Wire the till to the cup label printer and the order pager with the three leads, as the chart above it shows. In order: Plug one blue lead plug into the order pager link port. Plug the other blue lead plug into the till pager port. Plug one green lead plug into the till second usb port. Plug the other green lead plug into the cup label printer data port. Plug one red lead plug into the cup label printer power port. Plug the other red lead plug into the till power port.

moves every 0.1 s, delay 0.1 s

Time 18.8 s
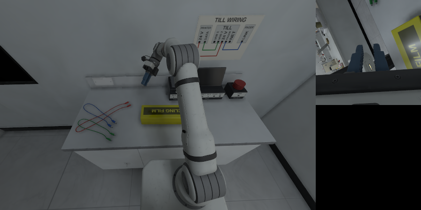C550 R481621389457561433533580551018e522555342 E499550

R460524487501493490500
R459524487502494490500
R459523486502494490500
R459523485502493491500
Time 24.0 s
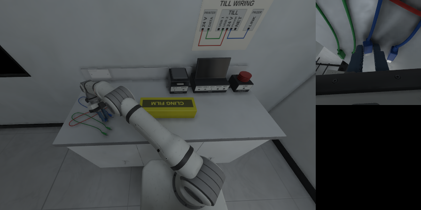C550 R416669355532584456540531586018e465588325 E499550

R500502500503499499500
hold
R500501500500499500497
hold
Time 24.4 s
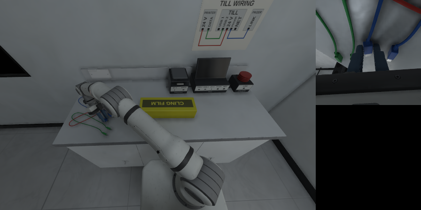C550 R416669355535586463538523589018e464586323 E499550

R500501500500500500500
hold
R500502500501500500500
R500503500506498498500
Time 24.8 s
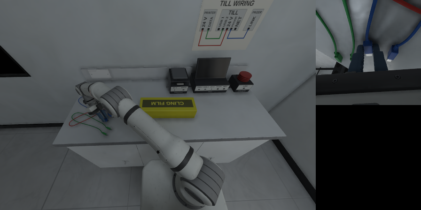C550 R416669355536586463538523590016e464586323 E499550

R500504500511495495500
R500505499514494494500
R500505499514494495500
R500504499509496498492
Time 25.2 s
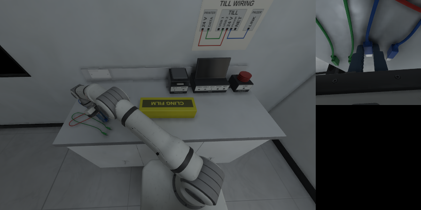C550 R416670356541587474535511593016e462583319 E499550

R499503500503499500492
R499503500500500500492
hold
hold
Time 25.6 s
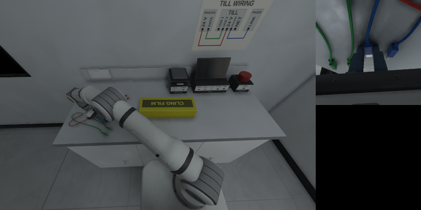C550 R416670355545588486531500595015e461582316 E499550

hold
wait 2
R501491499
R503478499
R511462496
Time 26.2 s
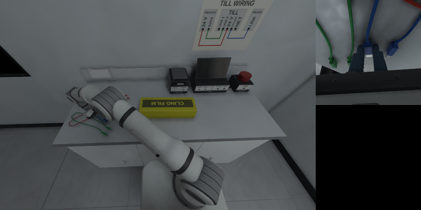C550 R417669355545588486531500595015e461580316 E499550

R520454493499500499500
R528454491
R534459489
R540463487500499498500
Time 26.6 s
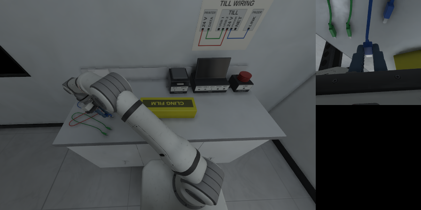C550 R426649352545588485530500595015e469564312 E499550

R543466486
R544469486499499498500
R546471486499499498500
R548474487499499498500
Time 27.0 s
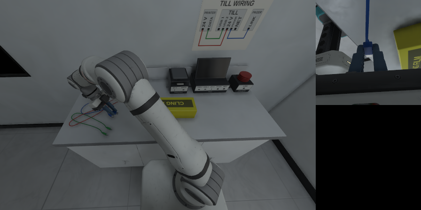C550 R442637347547587486529500596015e482545306 E499550

R549476488
R551479490499500498500
R552481490
R552484491500499498500
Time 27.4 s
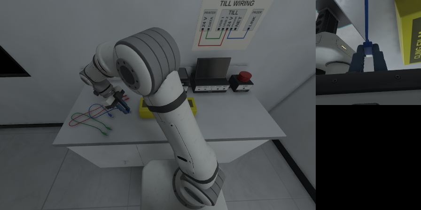C550 R466625341549586485528500596015e498531298 E499550

R553486492500499498500
R554488494
R555490495499500498500
R555492495
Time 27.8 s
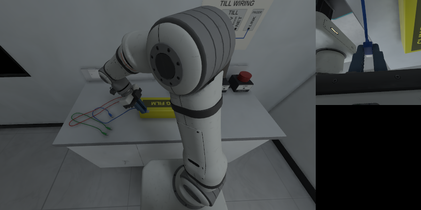C550 R489620338550585485528500596015e514522290 E499550

R555493496500500498500
R556494497
R555494497
R555494497500500498500
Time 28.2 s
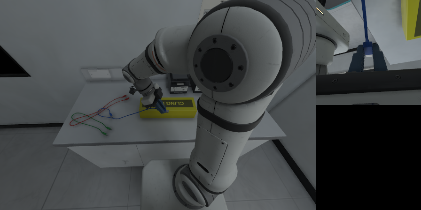C550 R513617336551584485528500596015e527518282 E499550

R555495496
R555495497500499498500
R556494497
R556494497
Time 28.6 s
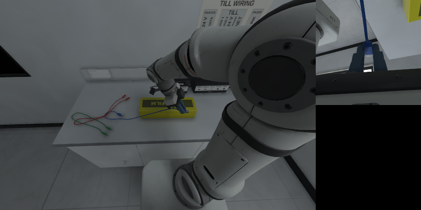C550 R537615335553584485527500596015e536516272 E499550

R555494497499500498500
R555494498499499498500
R556493499500497498500
R556492499501496498500
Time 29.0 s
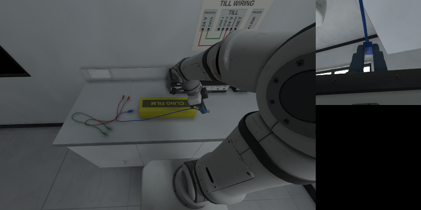C550 R558613333554583484527501596015e540516264 E499550

R555492499500496498500
R555492500500495498500
R556492501500494499500
R556491500500493499500
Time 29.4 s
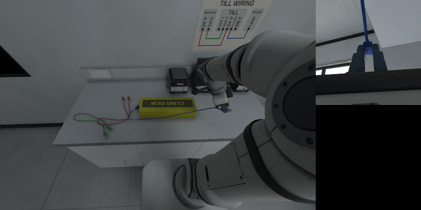C550 R582610333555582488521500598015e539516259 E499550

R556490501500493499500
R556490502500492499500
R556490502500491499500
R556489502500490498500
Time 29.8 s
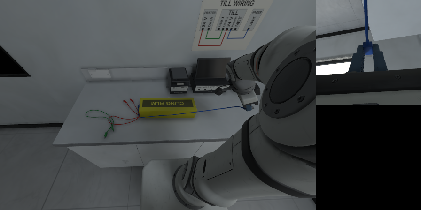C550 R609606333556582495509500600015e538516261 E499550

R554489502500490498500
R543492502500492499500
R531494502500495499500
R516496501500497499500
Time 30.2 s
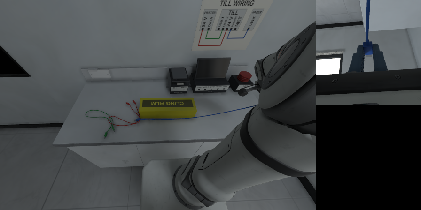C550 R629603333557582502496500600015e541516266 E499550

R506498501
hold
hold
R500500500
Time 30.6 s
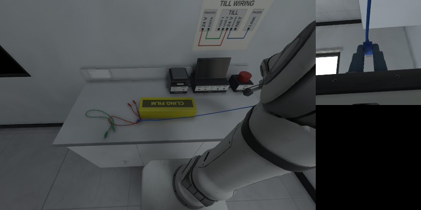C550 R632602333558582503495500600015e542516267 E499550

hold
hold
hold
hold
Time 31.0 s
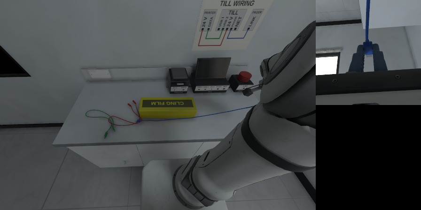C550 R631602333558582503495500600015e542516267 E499550

hold
hold
hold
hold
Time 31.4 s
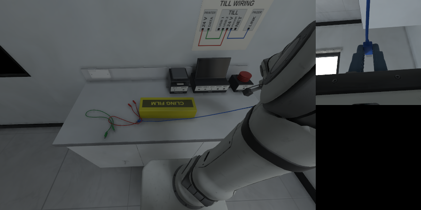C550 R631602333558582503495500600015e542516267 E499550

hold
R507492500500499500500
R514483501500497500500
R522474501500495500500
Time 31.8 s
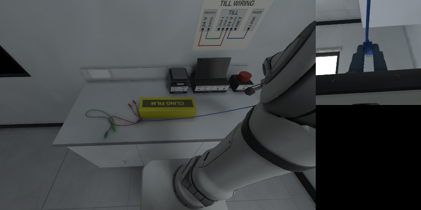C550 R634599334558582504493500600015e542516267 E499550

R528467501500494500500
R531464501500493500500
R530465501500493500500
R524472501500495499500
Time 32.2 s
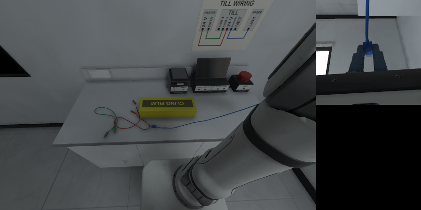C550 R645586334556582509484500599015e544516268 E499550

R517481501500496499500
R508491500
R502497500
R500499500
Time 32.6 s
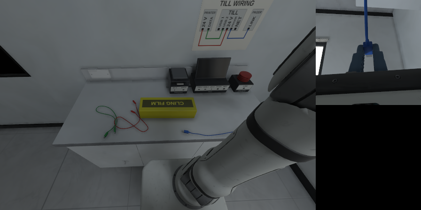C550 R651579334556582512479500598015e546516270 E499550

hold
hold
hold
hold
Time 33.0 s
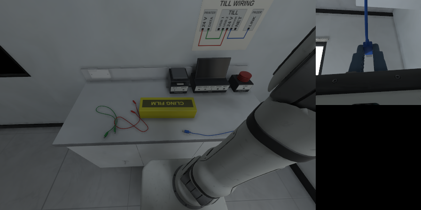C550 R651579334557582512479500598015e546516270 E499550

hold
hold
hold
hold
hold
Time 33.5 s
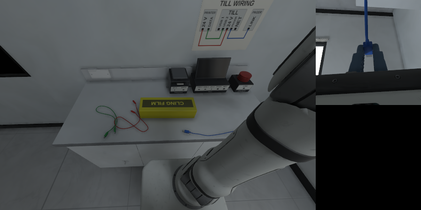C550 R651579334557582512479500598015e546516270 E499550

R511500502500498500500
R524500504500495500500
R538500506500493500500
R547500508500491500500
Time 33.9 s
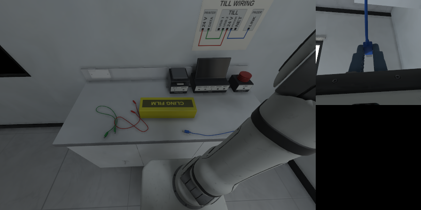C550 R658579335556582514474500597015e550516272 E499550

R552500509500490500500
R553500509501490499500
R551499509501491499500
R551499509500491499500
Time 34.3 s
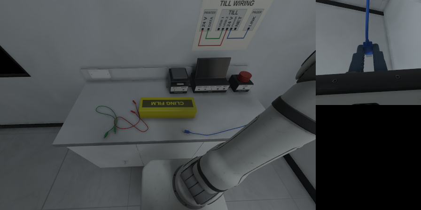C550 R680579339553582523461500592015e566520280 E499550

R552500509500490499500
R552500509501490499500
R551500509501490500500
R550503511500489500500
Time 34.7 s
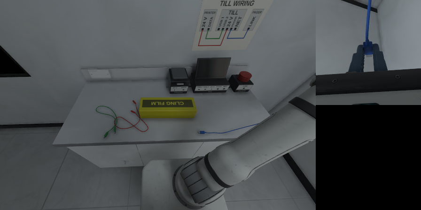C550 R700579343549582529449500586015e586530287 E499550

R545510517500486500500
R536518523500484500500
R518527529500483500500
R500534532499483500500
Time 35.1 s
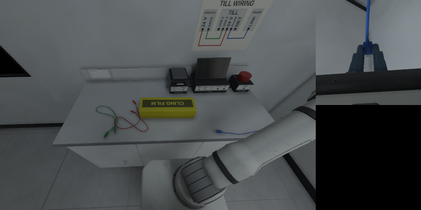C550 R719583350542583538433500574015e609549293 E499550

R484535531499485500500
R476536530499486501500
R473537528499487501500
R472537528498487501500
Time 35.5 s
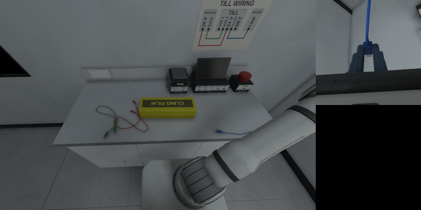C550 R713601365530584546416500554015e612554298 E499550

R471536527498488501500
R471536527499488501500
R472536527499487501500
R471537528498487501500
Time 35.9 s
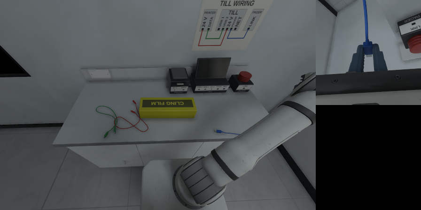C550 R701617377520585549407500538015e609553303 E499550

R472537527498487501500
R472536527498487501500
R472536527498488501500
R473536528499488500500
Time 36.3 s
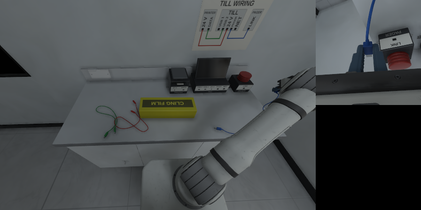C550 R689633389509587549402500519015e608557310 E499550

R474537528499489500500
R476537528499489500500
R479537531499491500500
R483536531499493500500
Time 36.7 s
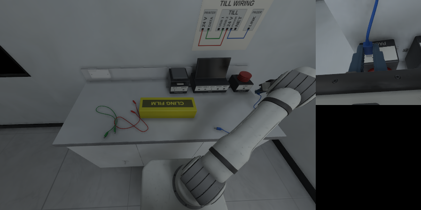C550 R679647399502588548400500504015e608565318 E499550

R490529525499496500500
R495519518500498500500
R498509509
R500503503
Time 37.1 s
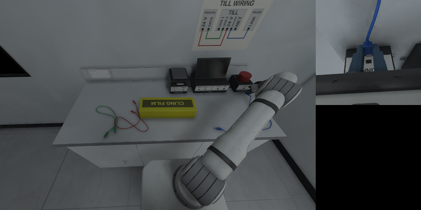C550 R674660410498588547400500497015e609576326 E499550

hold
hold
hold
R501499502
R502498504
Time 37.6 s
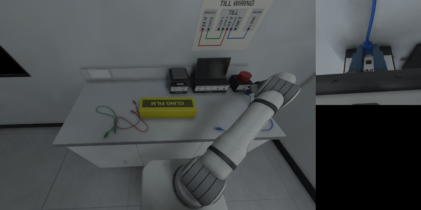C550 R674660411498588547400500497015e609577326 E499550

R502499505
R501499505
R501500505500500499500
R501499506
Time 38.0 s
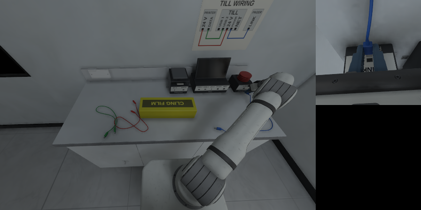C550 R674660413498588547400500497015e609579327 E499550

R500499505
R500500505
R500500505
R499500506
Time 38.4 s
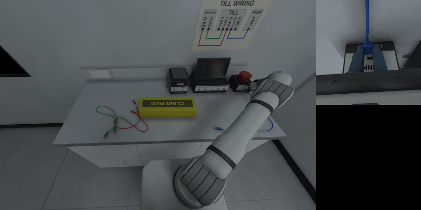C550 R675660416499588547400501497015e609581328 E499550

R499499506
R500499505
R500500505
R500500505
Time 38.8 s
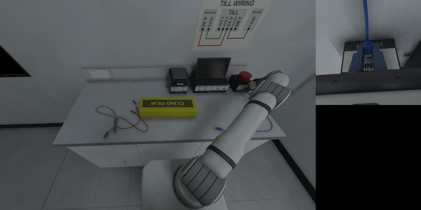C550 R675660418499588547400501497015e609583330 E499550

R500500505
R500499506
R500499507
R500499508
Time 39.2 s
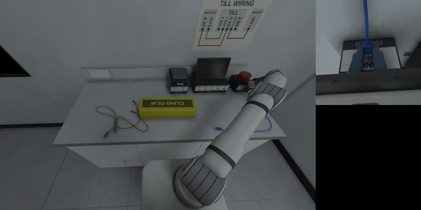C550 R674660420499588547400501497015e609586331 E499550

R500499507
R500499509501500500500
R500499511
R500499512
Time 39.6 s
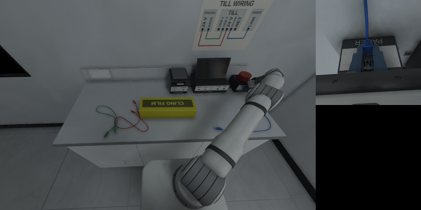C550 R674660422498589546400500496015e609589332 E499550

R500500500500500500500
R500500501501500500500
hold
hold
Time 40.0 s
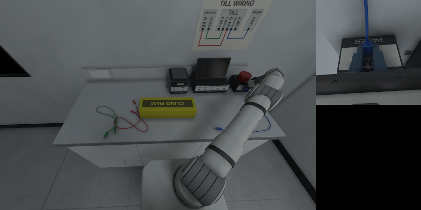C550 R674660422498589546400500496015e609589332 E499550

hold
hold
R501499499501501499500
R501499498
R501499497501500500500
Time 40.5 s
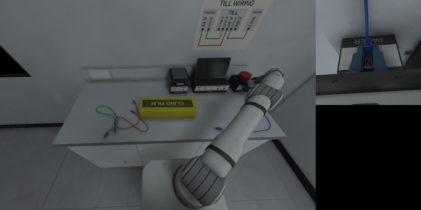C550 R674660422498589546400500496015e609588332 E499550

hold
hold
R500499499500500500500
hold
hold
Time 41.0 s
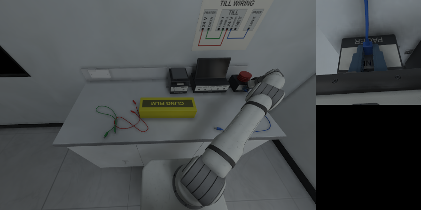C550 R674660422499588548400500496015e609588331 E499550

hold
R500499499500500500510
R500499499500500500509
hold
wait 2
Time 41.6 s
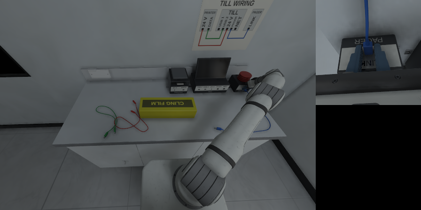C550 R674660422499588548400500497024e609587331 E499550

R499492495499499500500
R498482487499498501500
R492475477500494502500
R484475468501488504500
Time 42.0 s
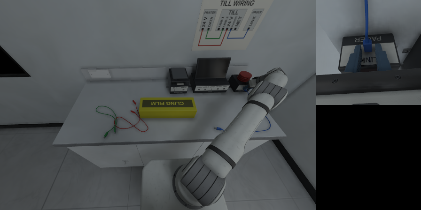C550 R674656419498588547400500495024e609583330 E499550

R476480464501485506500
R472488463500484507494
R468496464499483507500
R467500464499483507500
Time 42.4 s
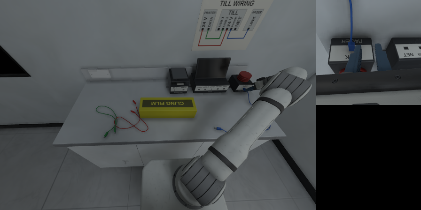C550 R665648405482587546403493475024e607568322 E499550

R466502464499483507500
R466503464498483507500
R466504463497483506500
R467503462497483506500
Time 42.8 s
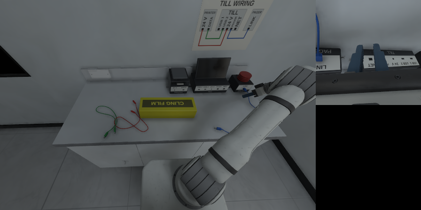C550 R650649389463585538413484453018e605559316 E499550

R466503462497482506500
R467503462496482506500
R467503462496483506500
R467503462496483506500
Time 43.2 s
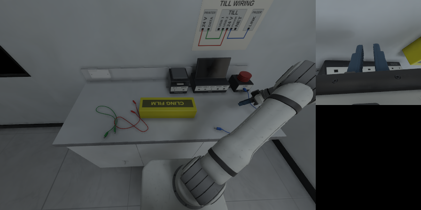C550 R636650373449583523430475433018e602553312 E499550

R467503461495483506500
R468504461495483505500
R468504462495483505500
R467506462494483504500
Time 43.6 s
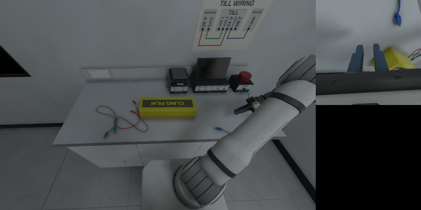C550 R622651356439579504450466420018e599548309 E499550

R467511465494483504500
R467517470494483504500
R473519480495487502500
R482518492497493501500
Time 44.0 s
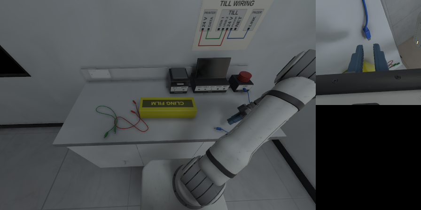C550 R608656341436575483473457414018e595546310 E499550

R491512498
R497505500
hold
hold
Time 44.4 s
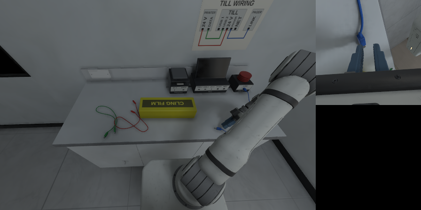C550 R603661339436573477479454413018e594547313 E499550

R495506505
R491513509
R493514507
R498511503
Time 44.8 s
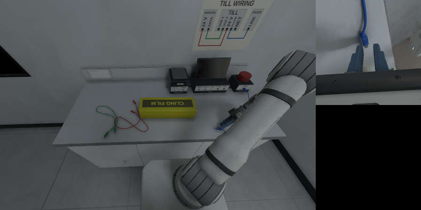C550 R601664341436573477479454413018e594548315 E499550

R500507500
R500506500
R499504498
R499503496
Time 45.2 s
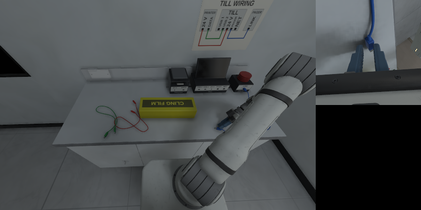C550 R600667342436573477479454413018e596551317 E499550

R498503494
R498503494
R498503494
R499503495502500499500
